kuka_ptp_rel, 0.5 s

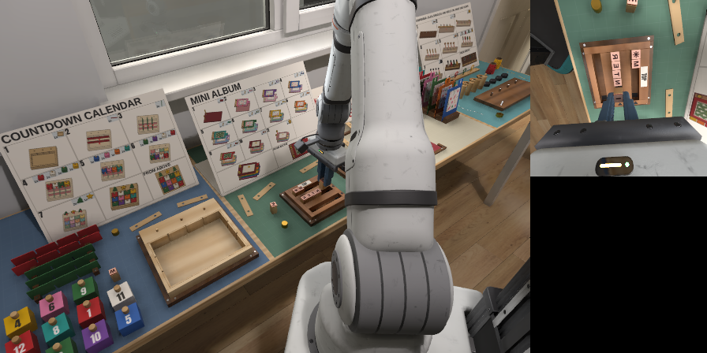R joints 77 40 115 0 24 54, 166 -464 812, 0 0 -100, 75 -67 1, 15. Torso joints 504. Base. Camera 133 238 1416, 21 -73 -65, -97 -26 -3

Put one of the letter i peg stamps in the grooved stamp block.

PTP_REL {A1 -0.32, A2 2.78, A3 -0.07, A4 -0.87, A5 -3.09, A6 0.65}
GRIP(6.7)
